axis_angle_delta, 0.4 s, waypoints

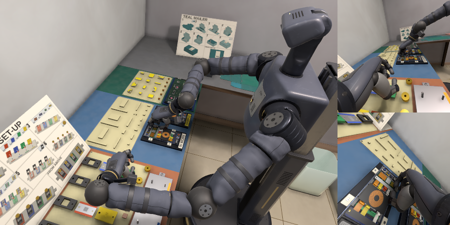R 502 25 10, 2 -6 -100, 100 10 2, 5, tips 18 33 106, 18 61 108, 6 44 72, -10 41 63, -22 40 58. L 520 309 69, -34 -53 -78, -43 82 -38, 4, tips 18 -34 107, 18 -61 108, 6 -43 73, -10 -40 66, -21 -39 59. Base. Camera 330 800 790, 13 -75 -65, -96 -25 10

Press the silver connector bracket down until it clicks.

right position: 0.0 -0.7 0.9; rotation: 0.60 0.07 -0.79 0.9; thumb: 0.0 0.0 0.0; index: 0.0 0.0 0.0; middle: 0.0 0.0 0.1; ring: 0.0 0.0 0.2; little: 0.1 -0.1 0.2
left thumb: 0.0 0.0 0.0; index: 0.0 0.0 0.0; middle: 0.0 -0.1 -0.1; ring: 0.0 0.0 0.0; little: 0.0 0.0 0.0
base: 0.0 0.0 0.0
